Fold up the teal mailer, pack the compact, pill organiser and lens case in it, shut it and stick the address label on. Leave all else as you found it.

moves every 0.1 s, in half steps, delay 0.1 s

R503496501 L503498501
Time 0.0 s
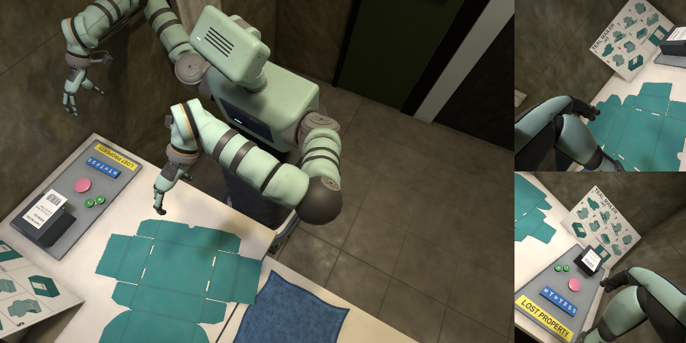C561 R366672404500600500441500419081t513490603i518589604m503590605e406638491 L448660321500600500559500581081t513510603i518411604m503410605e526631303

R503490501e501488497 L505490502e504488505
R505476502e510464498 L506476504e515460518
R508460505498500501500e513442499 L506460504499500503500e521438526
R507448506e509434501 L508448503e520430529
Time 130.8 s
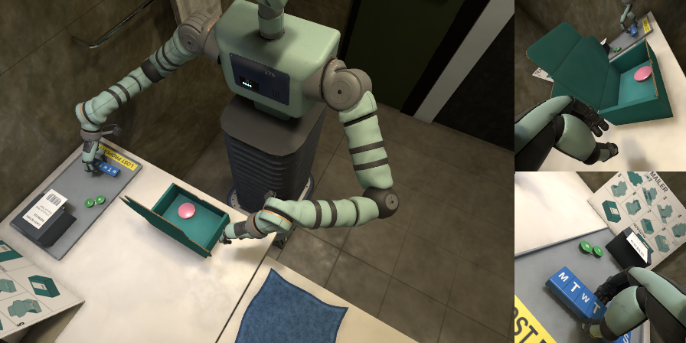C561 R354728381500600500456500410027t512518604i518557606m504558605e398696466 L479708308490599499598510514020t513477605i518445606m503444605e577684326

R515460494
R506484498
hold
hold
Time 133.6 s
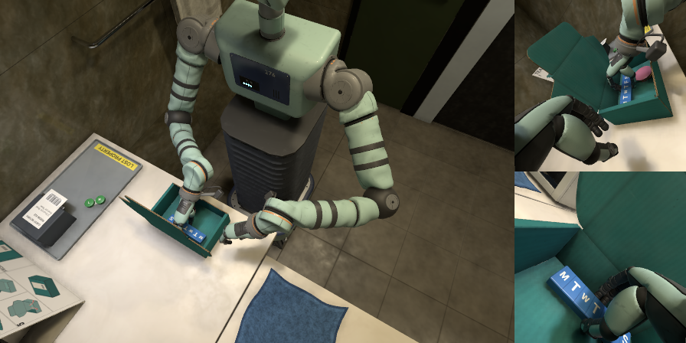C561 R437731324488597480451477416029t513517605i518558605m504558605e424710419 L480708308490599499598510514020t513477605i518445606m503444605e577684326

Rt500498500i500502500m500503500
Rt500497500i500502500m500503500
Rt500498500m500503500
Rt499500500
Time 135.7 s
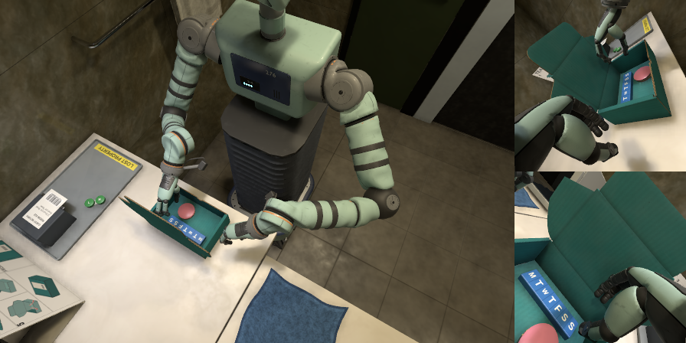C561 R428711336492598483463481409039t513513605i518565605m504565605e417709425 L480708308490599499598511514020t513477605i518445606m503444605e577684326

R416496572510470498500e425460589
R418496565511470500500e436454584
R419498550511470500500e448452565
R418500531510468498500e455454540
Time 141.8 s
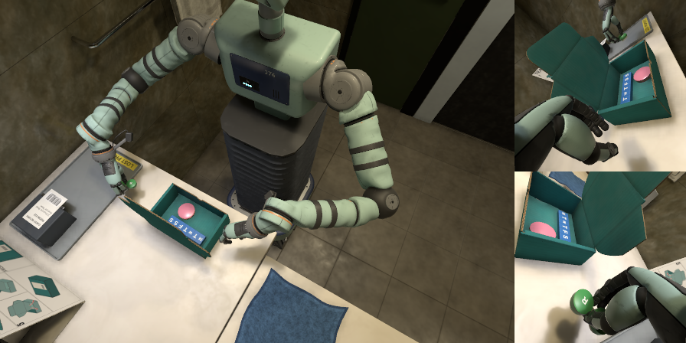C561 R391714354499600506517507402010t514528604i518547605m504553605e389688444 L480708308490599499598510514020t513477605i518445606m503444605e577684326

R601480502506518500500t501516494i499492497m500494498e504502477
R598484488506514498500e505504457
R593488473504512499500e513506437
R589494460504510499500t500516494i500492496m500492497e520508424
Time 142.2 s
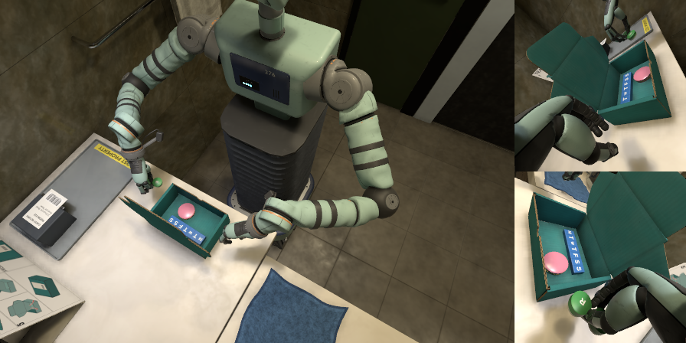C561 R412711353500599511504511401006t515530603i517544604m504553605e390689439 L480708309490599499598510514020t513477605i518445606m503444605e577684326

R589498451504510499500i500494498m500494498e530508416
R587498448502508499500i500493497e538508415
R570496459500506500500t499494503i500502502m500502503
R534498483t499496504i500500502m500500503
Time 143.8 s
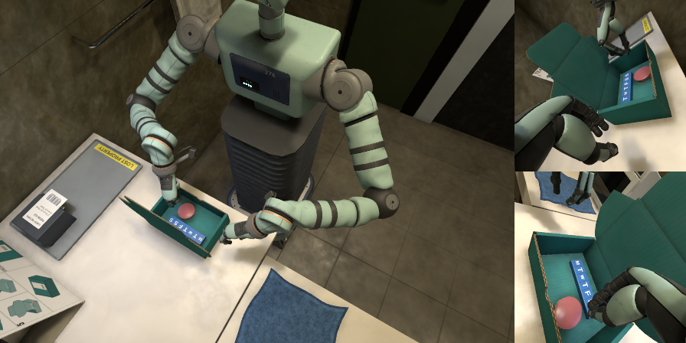C561 R434711341501599513497513401000t512536604i518542605m503542605e398690417 L480708308490599499598510514020t513477605i518445606m503444605e577684326

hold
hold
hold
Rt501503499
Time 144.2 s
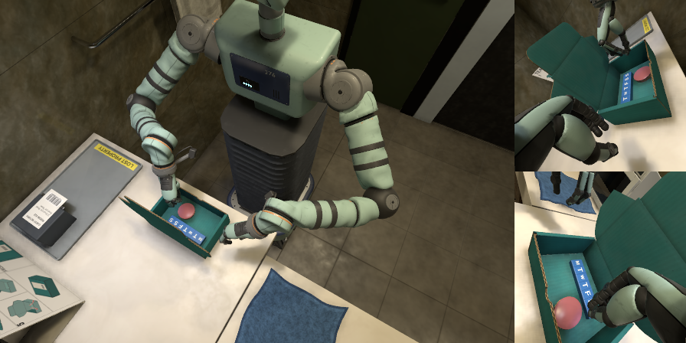C561 R434711341501599513497513401000t512536604i518542605m504542605e398690417 L480708308490599499598510514020t513477605i518445606m503444605e577684326

hold
R502474506t501501500i500499500m500501500
R505436509500498500500t500493500i501507501m500508500
R508420510497492499500t500485500i500511500m499517501
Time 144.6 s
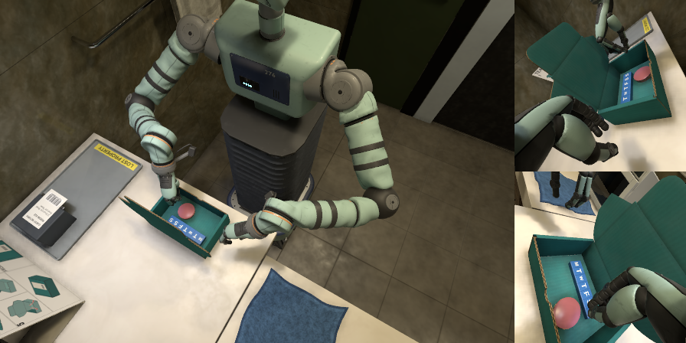C561 R434707341501599513497513401000t512535604i518543606m504543605e398689417 L480708308490599499598510514020t513477605i518445606m503444605e577684326

R509434507492482497500t500483501i500517500m500513500
R508452505487474494500t500488500i499512499m500511500
R508462503486470492500t501494500i499509499e504512509
R508466503486470492500
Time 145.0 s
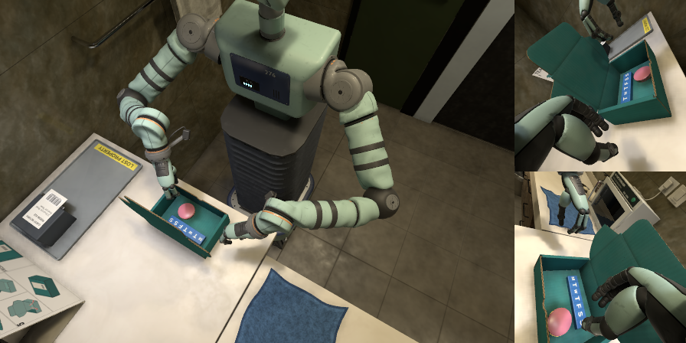C561 R436694342502600506512506401027t512519604i518558606m504559605e394683415 L480708308490599499598510514020t513477605i518445606m503444605e577684326

R510468503485470493500
R510468503485468493500
R510466503485468493500
R510466503486470492500
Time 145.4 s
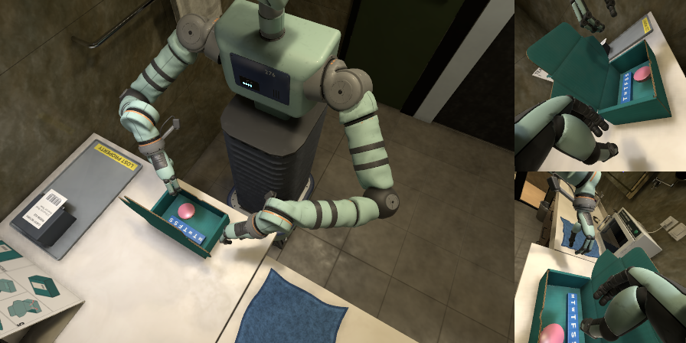C561 R438687342508600496536494407030t513518604i517561605m504561606e395685417 L480708308490599499598510514020t513477605i518445606m503444605e577684326

R509468501486470492500
R509468501485468493500e510510492
R510468503485468493500e512510491
R510468503486468492500e509504490
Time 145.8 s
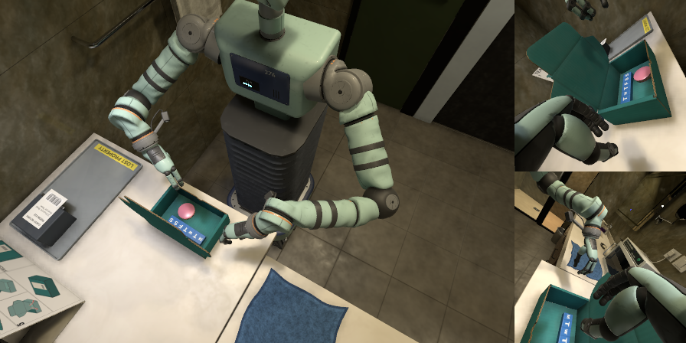C561 R440680341515598487556481420030t513518604i517561605m504561606e396687416 L480708308490599499598510514020t513477605i518445606m503444605e577684326

R507466502486470492500e508500486
R510468503485470493500
R510468503485468493500
R507474502489476493500
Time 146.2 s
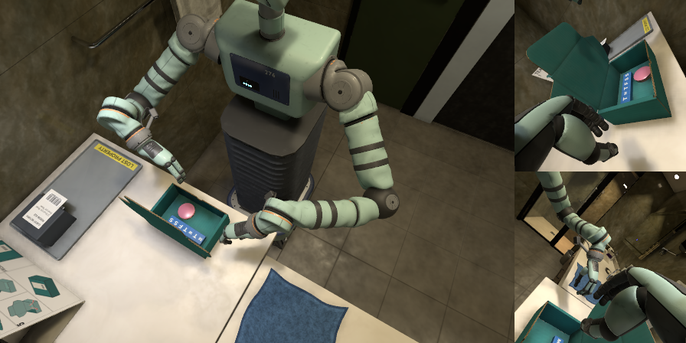C561 R443673341525595481572469438030t513518604i517561605m504561606e397687414 L480708308490599499598510514020t513477605i518445606m503444605e577684326

R503486501495490498500
hold
R501498502500500500500
hold
R501504502500508500500t500495500i500505500m500505500
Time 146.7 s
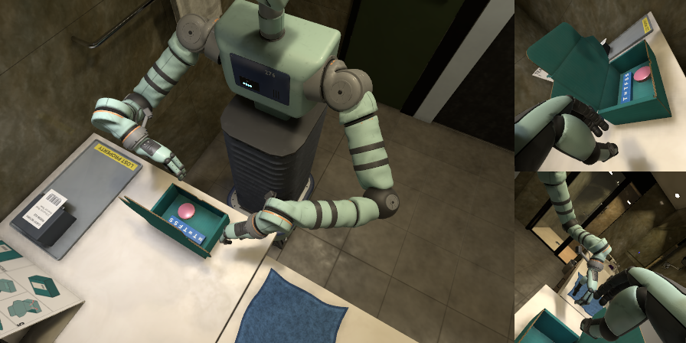C561 R443671341528594480576465445030t513518604i517561605m504561606e398686412 L480708308490599499598510514020t513477605i518445606m503444605e577684326

R499518498503522501500t500493500i500507500m500507500
R499526496505532502500
R499528496503534503500e514526514
R498528494503534503500e518528514
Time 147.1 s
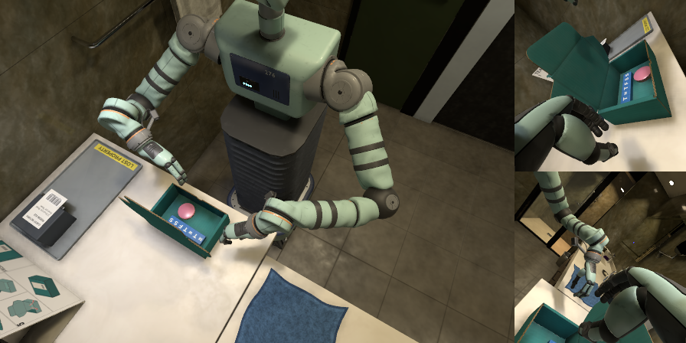C561 R443675340524595478568467434042t513512604i517567605m504567606e398689415 L480708308490599499598510514020t513477605i518445606m503444605e577684326

R498528494503536503500e516524513
R498528494503536503500
R499528496503534501500
R498526494503534501500
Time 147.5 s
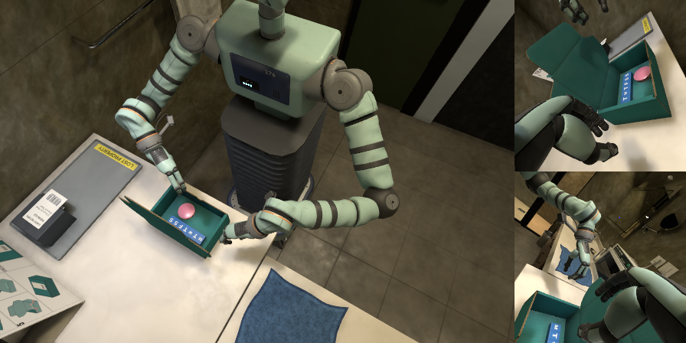C561 R442682338516596475548471417044t513511604i517568605m504568606e402695418 L480708308490599499598510514020t513477605i518445606m503444605e577684326

R498528494503534503500
R498528494503534503500
R500528496503534503500
R499528492503536501500e530524495
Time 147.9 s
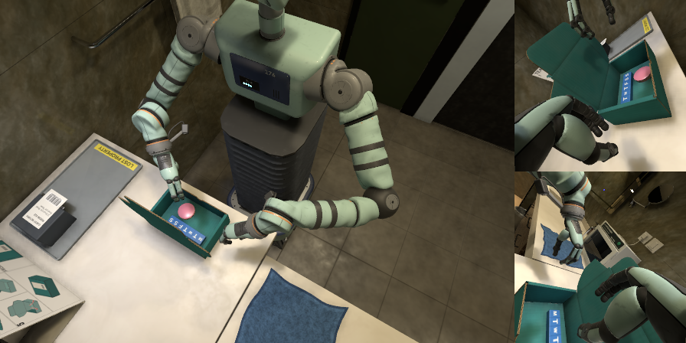C561 R441689337508596475525474407044t513511604i517568605m504568606e405699420 L480708308490599499598510514020t513477605i518445606m503444605e577684326

R498532490504536500500e536524493
R497536486504534500500e535522495
R494538483503534501500
R494542483504534500500
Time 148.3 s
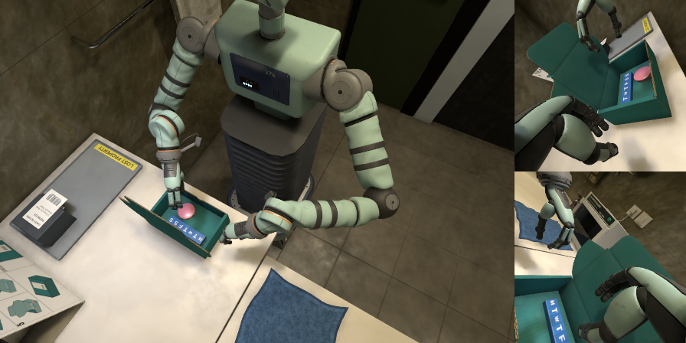C561 R440697334501597477499477403044t513511604i517568605m504568606e413704419 L480708308490599499598510514020t513477605i518445606m503444605e577684326

R495542482504534499500
R497542480504534499500
R494542479504536500500
R494542479504536500500e528506483
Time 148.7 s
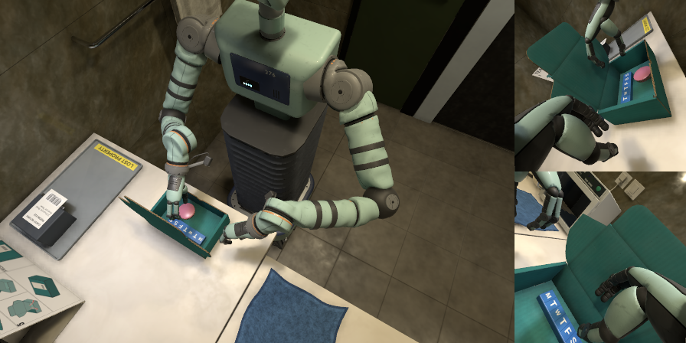C561 R439707329496598481473480406044t513511604i517568605m504568606e421708417 L480708308490599499598510514020t513477605i518445606m503444605e577684326

R495542481502534499500e513498482
R495530487502526499500e505494485
R499510496500512500500
hold
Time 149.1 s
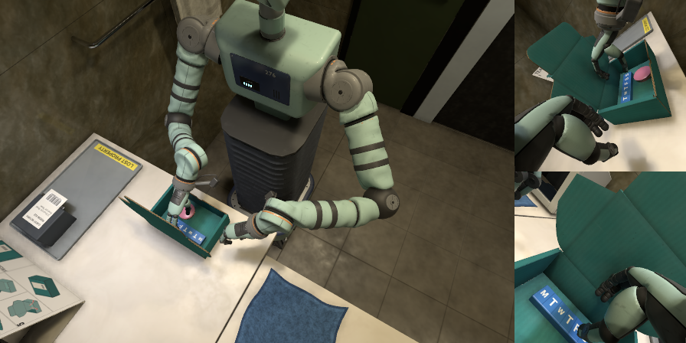C561 R437716325492599485451483415044t513511604i517568605m504568606e425708413 L480708308490599499598510514020t513477605i518445606m503444605e577684326

R499498503
hold
hold
hold
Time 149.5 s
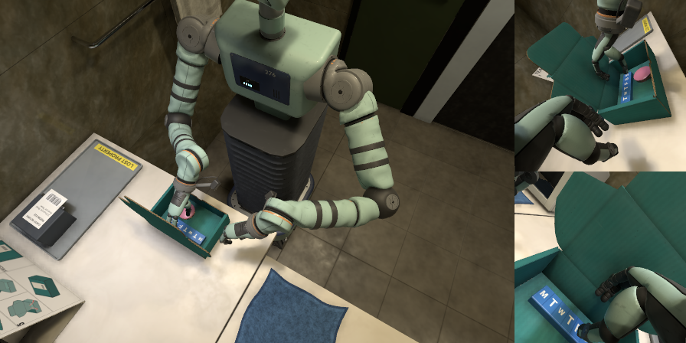C561 R437717325491598485450483415044t513511604i517568605m504568606e425708413 L480708308490599499598510514020t513477605i518445606m503444605e577684326

hold
R498496505
hold
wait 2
R500534494500502500500
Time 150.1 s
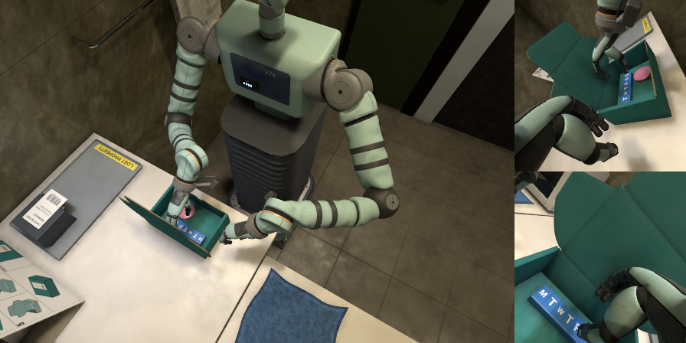C561 R437717325491598485450483415044t513511604i517568605m504568606e425708414 L480708308490599499598510514020t513477605i518445606m503444605e577684326

R500568489501504502500
R500566494
R499548498
R498526501
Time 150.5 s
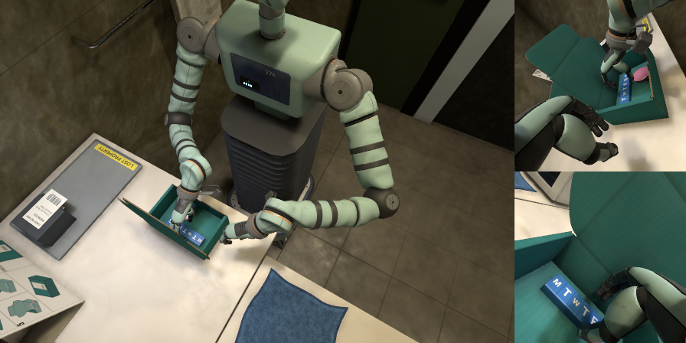C561 R437728323490598486448483416044t513511604i517568605m504568606e425709415 L480708308490599499598510514020t513477605i518445606m503444605e577684326

hold
Rm500500499
Rt500504500i500497500m500497499
Rt500506500i500495500m500495500
Ri500495500
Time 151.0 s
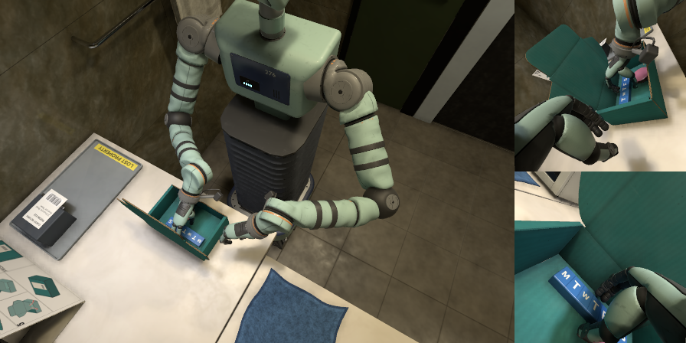C561 R437732323490598486448483416043t513512604i517567605m504567605e425709416 L480708308490599499598510514020t513477605i518445606m503444605e577684326

Rt500504500i500495500m500496500
Rt500504500i500495500m500495500
Ri500495500m500495500
Rt500504500i500497500m500495500
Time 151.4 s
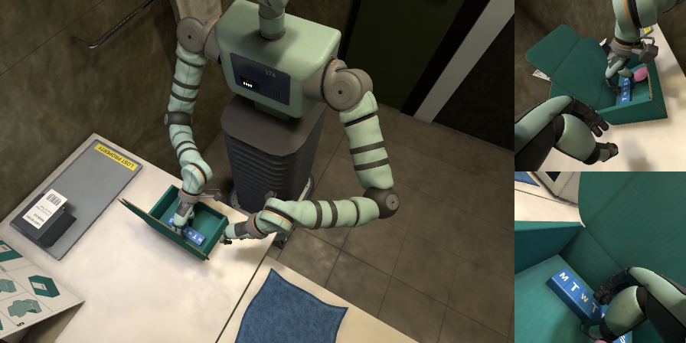C561 R437732323490598486448483416031t513517604i517561605m504561605e425709416 L480708308490599499598510514020t513477605i518445606m503444605e577684326

Rt500504499i500497499m500499499
Rt501514497i500491498m500497499
Rt502522494i500486496m500494498
R501494502t502524493i500485496m500493498e494496496
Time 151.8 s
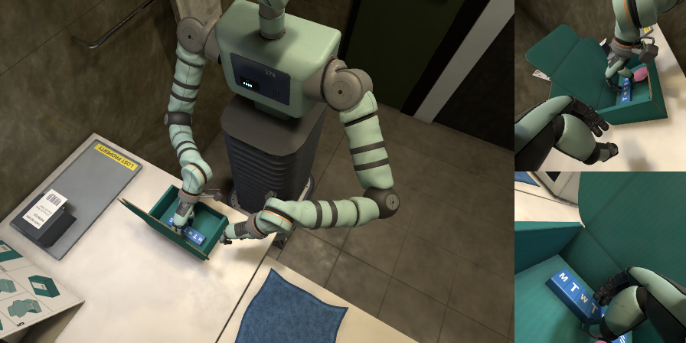C561 R437732323490598486448483416028t513519604i518559605m504559605e425709416 L480708308490599499598510514020t513477605i518445606m503444605e577684326

R501482504t502524492i499484495m500491497e495496493
R503468507t502521493i499485495m500490497e502498493
R504450511i499484495
R508442514
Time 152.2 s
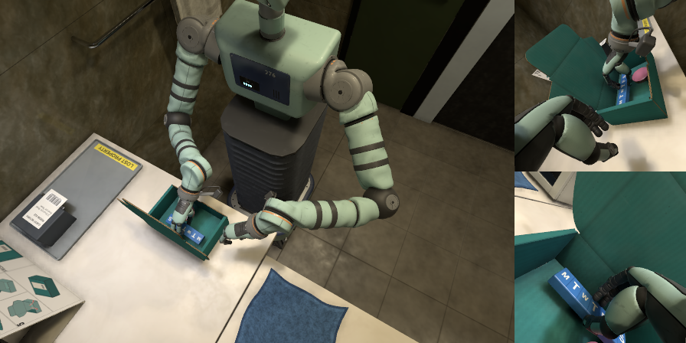C561 R437727324490598485448483416023t513523604i517557605m503559605e424709416 L480708308490599499598510514020t513477605i518445606m503444605e577684326

R504460511
hold
hold
hold
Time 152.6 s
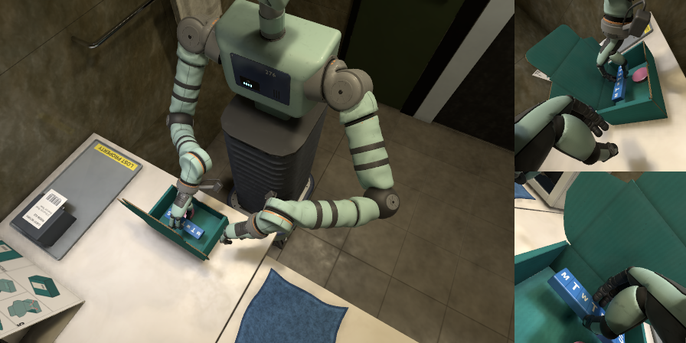C561 R438720325490598486448483416022t513523604i517557605m503559606e426709415 L480708308490599499598510514020t513477605i518445606m503444605e577684326

R505458507499500496500e486486486 L492480507502510512500t500502500i500498500m500499500
R508424514495500493500e481480477 L483464513505520524500t500507500i500492500m500493500
R508432514491500486500e486488490 L482460513504524528500t500511500i500489500m500489500
R506456511486500475500e489500506 L482462513505524530500m500491500
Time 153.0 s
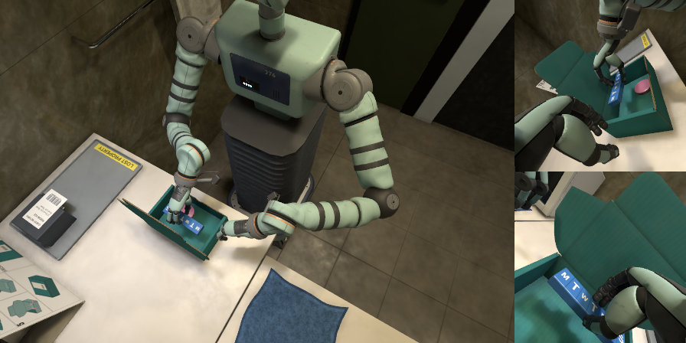C561 R439711327494598483448482417022t513523604i517557605m503559606e424707412 L477704310478598503598521505028t513481605i518440606m503440605e577684326

R504468509482500470500 L479462512507524529500
R503470507482498470500 L479462512506522528500
R503472507482498470500 L479460512504522528500
R505472507480500471500 L481462512504524528500
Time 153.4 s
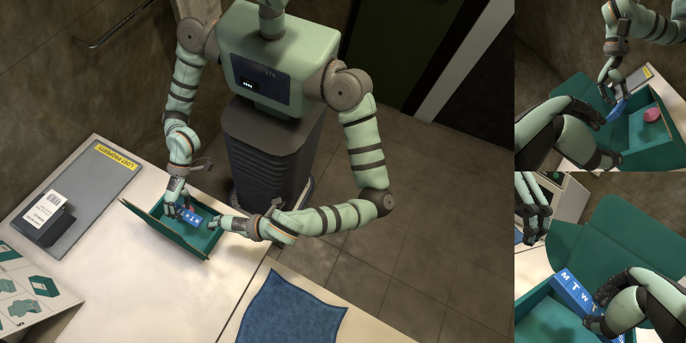C561 R441704328516594471445484418022t513523604i517557605m503559606e422708415 L472695312459590512590543489042t513488605i518434606m503433605e575688328

R505474507480500471500 L482464513506524528500
R505474507482498470500 L480462514506524528500
R505474507482498468500 L479462512504524528500
R505476507483498472500 L479464512507522529500
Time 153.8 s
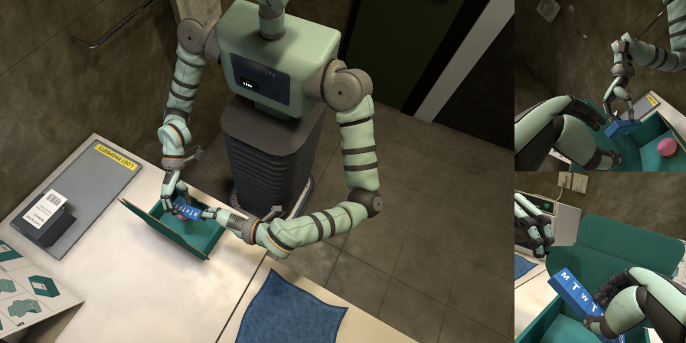C561 R443698328537583458442486420022t513523604i517557605m503559606e422710421 L467687315444579525575561475042t513488605i518433606m503433605e569691329

R502484506489498483500 L479464512507522529500
L481466512505522526500
L489478506502514516500
L497490503
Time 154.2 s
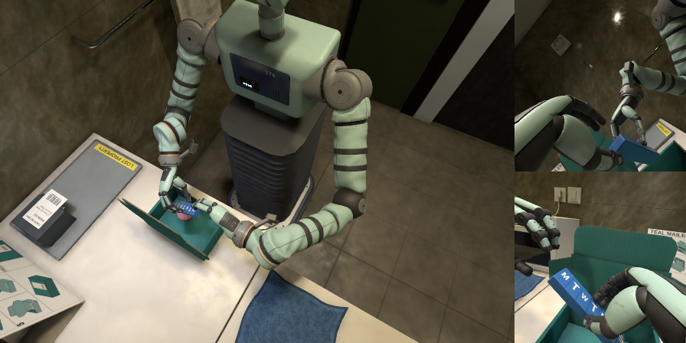C561 R444695328546576454441487420022t513523604i517557605m503559606e422712424 L462680317434565538556576468042t513488605i518433606m503433605e559694329

Rt501520494m501489496
hold
hold
hold
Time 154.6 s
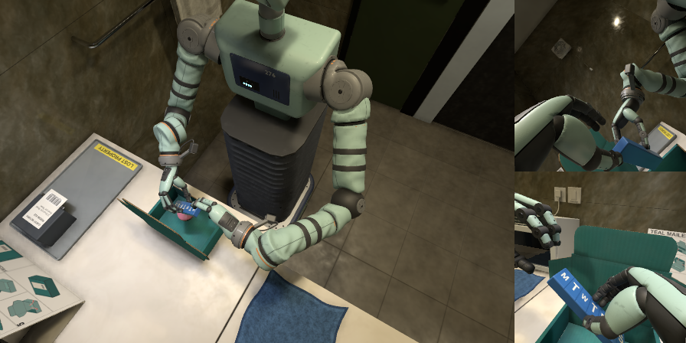C561 R444695328546576454441487420023t512522604i517556605m503558606e422712424 L462679317434564539555577467042t513488605i518433606m503433605e558694329

L499498503
hold
Rt502522492i500486495
hold
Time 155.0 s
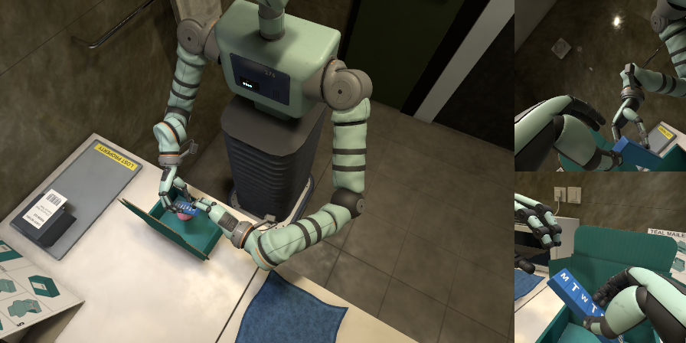C561 R444695328546576454441487420023t512522604i517556605m504558606e422712424 L462679317434564539555577467042t513488605i518433606m503433605e558694329

hold
L482516513505492492500t500495500i500505500m500505500
L462536525509488484500t500490498i500505499m500503499
L464534524506492487500t500496500i500502500m500502500
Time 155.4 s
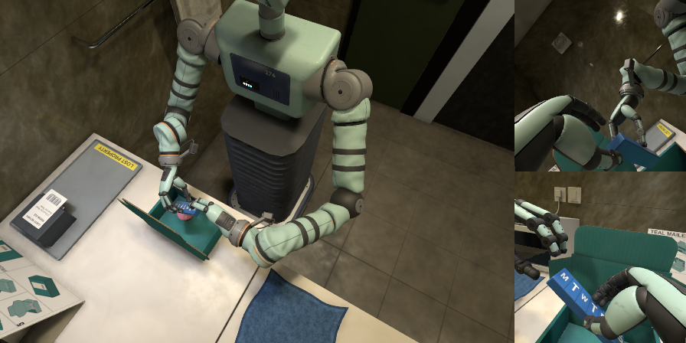C561 R444695328546576454441487420022t512522604i518556605m504558606e422712424 L459683319435566538560575471038t513486605i518436606m503436605e558695330

L475524518t500495499i500504500m500502500
L486512509t501488497i500509498m500505499
Lt500501500i500501500m500502500
Rt503521493m500489495
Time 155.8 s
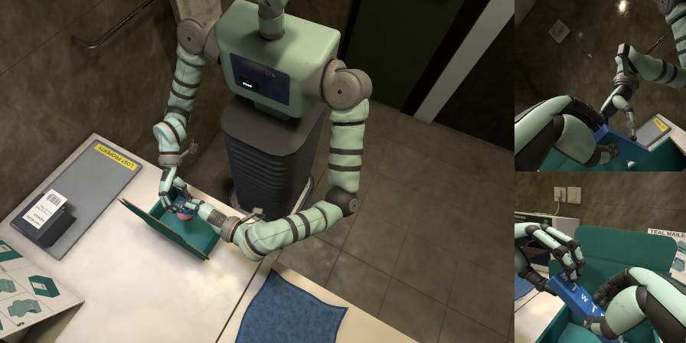C561 R444695328546576454441487420022t512522604i518556605m504558606e422712424 L454688322437568538563573474022t513476603i518443604m503439605e555697332

Lt499503502i500500501m500501501
Lt500498500i500504500m500504500
Lt500496500i500505500m500505500
Lt500495500i500505500m500505500
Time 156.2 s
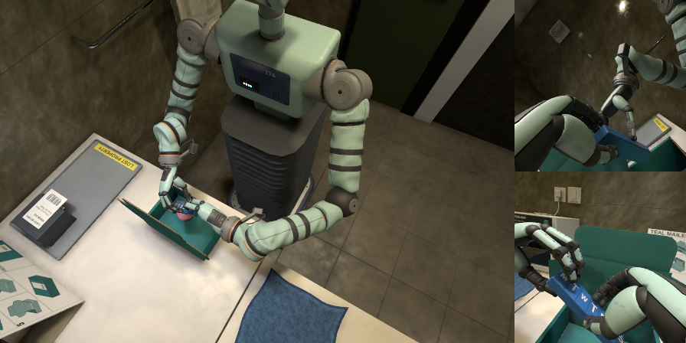C561 R444695328546576454441487420023t513522604i518556605m504558605e422712424 L454687322437568538563573474024t513479604i518443605m503442605e555697332

Li500505500m500505500
Lt500496500i500505500m500505500
Lt500496500i500505500m500505500
Lt499500500i500505500m500505500
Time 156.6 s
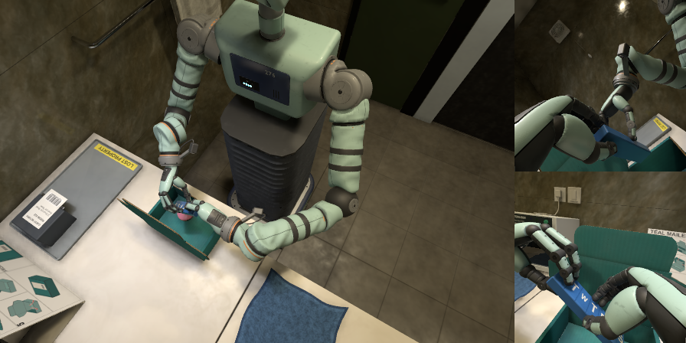C561 R444695328546576454441487420023t513522604i518556605m504558605e422712424 L454687322437568538563573474014t513475605i518449605m503448605e555697332

Lt500501500i500501500m500505500
Lt500493498i500504498m500501499
Lt502481494i499510496m500503498
Lt503471488i499517493m500507496
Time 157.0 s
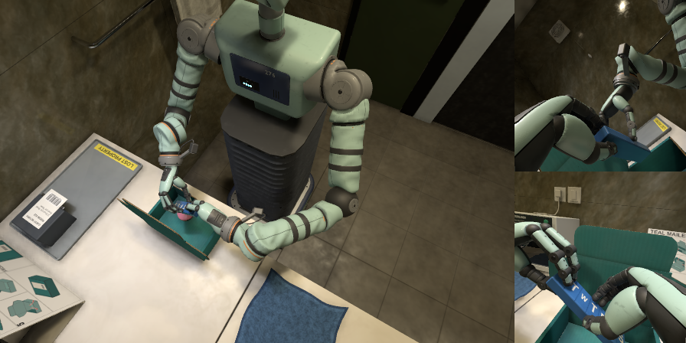C561 R444695328546576454441487420023t513522604i518556605m504558605e422712424 L454687322437568538563573474012t513475605i518451605m503450605e555697332

Lt504470487i499519492m501509496
Li499519491m501510495
hold
hold
Rt502516496i499489497m500492497
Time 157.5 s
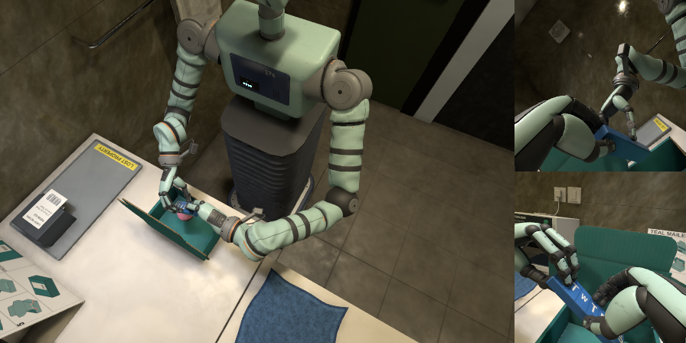C561 R444695328546576454441487420023t513522604i518556605m504558605e422712424 L454687322437568538563573474009t513473605i518451605m504451605e555697332

Rt501506499i500496499m500497499
Rt500499500i500501500m500501500
Rt500499500i500502500m500502500
Rt500498500i500503500m500502500
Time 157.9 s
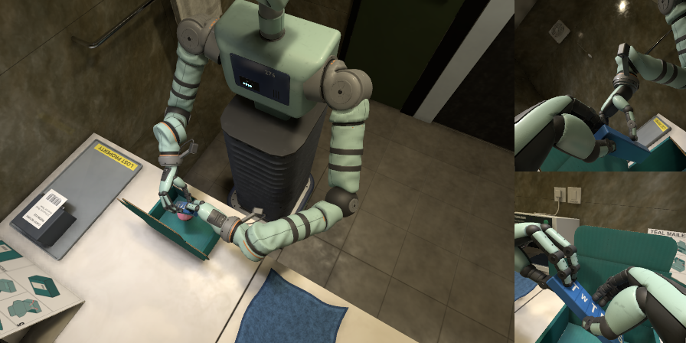C561 R444695328546576454441487420025t513520604i518557605m504559605e422712424 L454687322437568538563573474009t513473605i518451605m504451605e555697332

Rt500498500i500503500m500503500
Rt500494500i500506500m500506500
Rt500492500i500507500m500506500
Rt500494500i500506500
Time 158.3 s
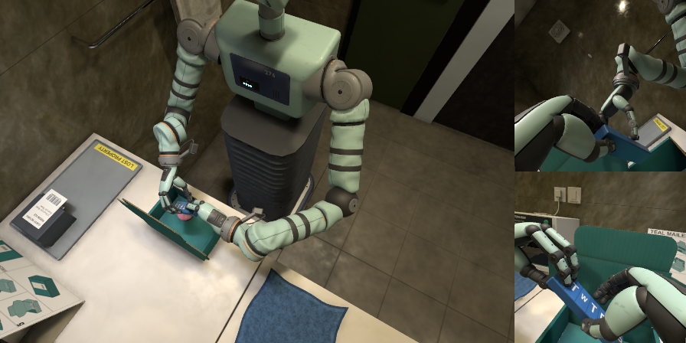C561 R444695328546576454441487420033t512517604i518562605m504564605e422712424 L454687322437568538563573474009t513473605i518451605m504451605e555697332

hold
hold
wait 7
R500492504
R484464519e479486495
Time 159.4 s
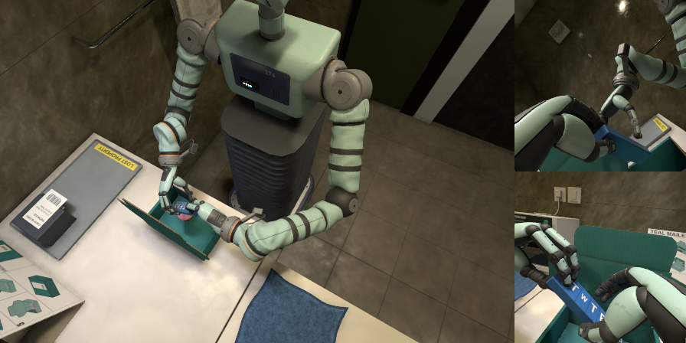C561 R444695329546576454441487420041t512512604i518566605m504567605e422712424 L454687322437568538563573474009t513473605i518451605m504451605e555697332

R469432531501500504500t500503500i500497500m500497500e461472481
R478416515509498514500t500506500i500495500m500495500e458452441
R494410489517494521500i500495500m500495500 L504496500499500498500
R503408475520492525500t500504500i500495500m500495500 L524492491491502488500
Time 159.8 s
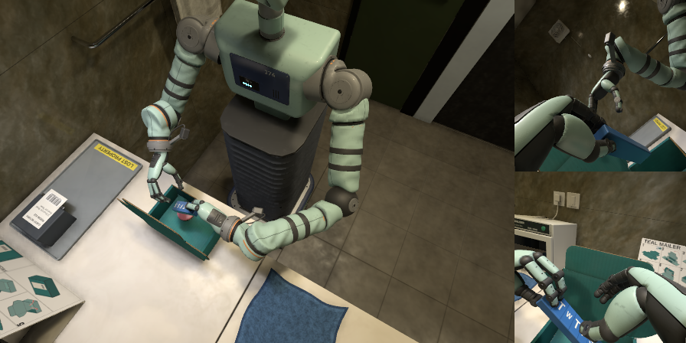C561 R439681332541581458443487419035t512516604i518563605m504563605e416706418 L454687322437568538563573474009t513473605i518451605m504451605e555697332

R509412467523492526500t500504500i500495500m500495500 L543490484483502477500
R511428451524496525500t501500500i500499500m500499500 L551490483480504471500
R509446434526498522500t501506499i500496499m500498499 L550490485480504469500
R509466415526498518500t500501500i500499500m500499500 L541496489480504471500
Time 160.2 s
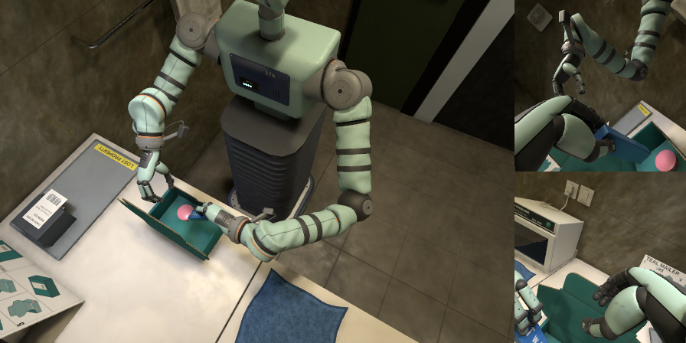C561 R440665322526593475449492415027t513519604i518559605m504559605e411684395 L464687318452582530574557464009t513473605i518451605m504451605e561689326

R509480411525500514500t500504499i500497499m500498499 L529504493479504472500
R505490445514502510500t501512497i500492498m500495499 L522510496477504472500
Rt500501500i500499500m500499500 L517514500477502472500
Rt500506499i500497500m500498500 L515514505477502472500
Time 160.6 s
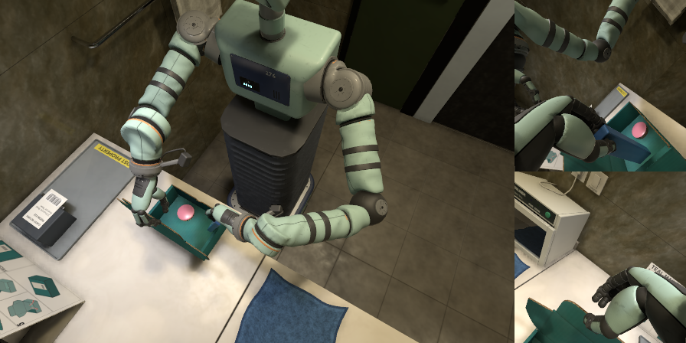C561 R441661307518598490449501414014t514527603i518553604m504555604e417666382 L471689315471594516583533455009t513473605i518451605m504451605e566679320

Rt499493502i500505502m499503501 L514516503477504472500
Ri500504501 L515518501477504472500t504470486i499517492m500508497
L515516499477502474500
L509508501485500484500
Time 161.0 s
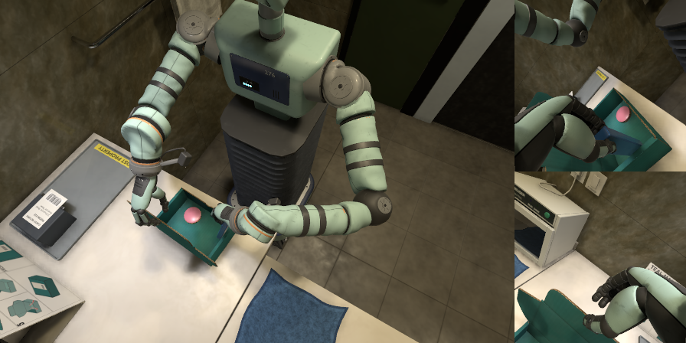C561 R441661308518598489449500414022t513522604i518557605m503558605e417667382 L475694315492600499586507450009t513473605i514452605m504452604e566672317

hold
L501496504499500498500
hold
hold
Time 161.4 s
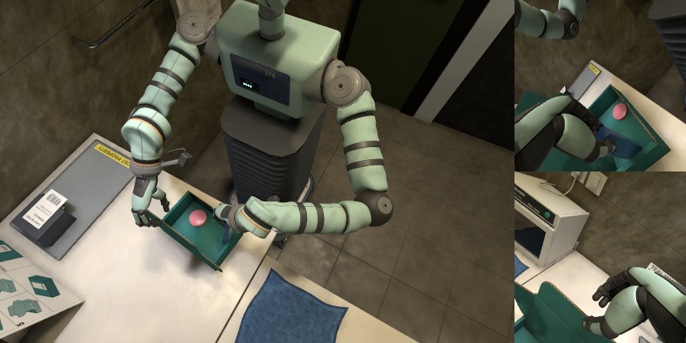C561 R441661308518598489449500414024t513521605i518557605m503558605e417667382 L476695315497600495586500450009t513473605i514452605m504452604e565669316

hold
R506498498t500502500i500498500m500498500 L495466504i503519492
R512498491500502500500t501506499i500497499 L491438505
R514498491500504500500t500502500i500498500 L497432503e485466489
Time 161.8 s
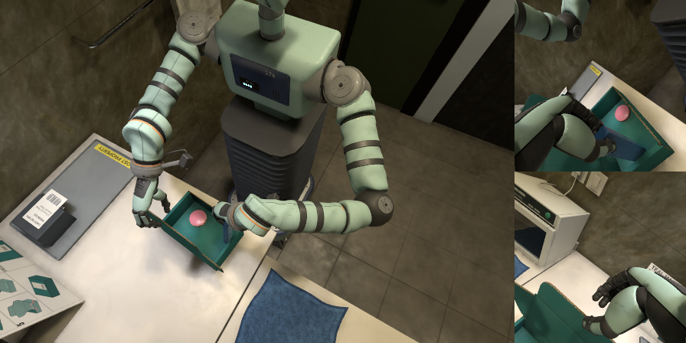C561 R442661307518598489449500414022t513522605i518557605m503557605e418667381 L475690315497600495586500450009t513473605i515451605m504452605e565667315

R514498491500504500500 L509438495500502500500
R514496492 L528460479498508501500
R514498492498504501500 L546486468498510501500
R514498491e502486495 L548504469500510500500t502472486
